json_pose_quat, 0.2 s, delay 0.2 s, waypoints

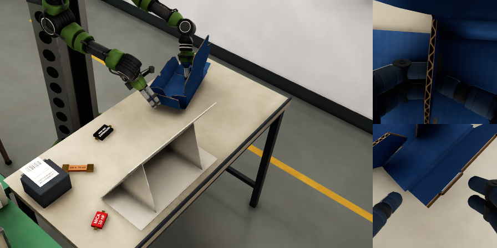R 400 -189 878, 44 21 -87, 74 -63 22, 74, tips 0 -46 146, 12 45 147, -12 45 146. L 482 114 803, 30 8 -95, -2 -100 -9, 0, tips 0 7 127, 12 -9 129, -12 -8 128. Base. Camera 941 -1391 2012, -22 69 -69, 93 35 5
{"right": {"position": [0.400, -0.189, 0.878], "rotation": [0.005, 0.868, 0.427, 0.252], "gripper": 0.074, "thumb": [0.000, -0.046, 0.146], "index": [0.012, 0.045, 0.147], "middle": [-0.012, 0.045, 0.146]}, "left": {"position": [0.482, 0.114, 0.803], "rotation": [0.043, -0.987, 0.016, -0.154], "gripper": 0.000, "thumb": [0.000, 0.007, 0.127], "index": [0.012, -0.009, 0.129], "middle": [-0.012, -0.008, 0.128]}, "base": [0.000, 0.000, 0.000]}

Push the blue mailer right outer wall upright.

{"right": {"position": [0.395, -0.192, 0.862], "rotation": [-0.051, 0.829, 0.495, 0.255]}, "left": {"position": [0.479, 0.115, 0.794], "rotation": [0.042, -0.988, 0.015, -0.150], "thumb": [0.000, 0.004, 0.127], "index": [0.012, -0.004, 0.128], "middle": [-0.012, -0.005, 0.128]}}
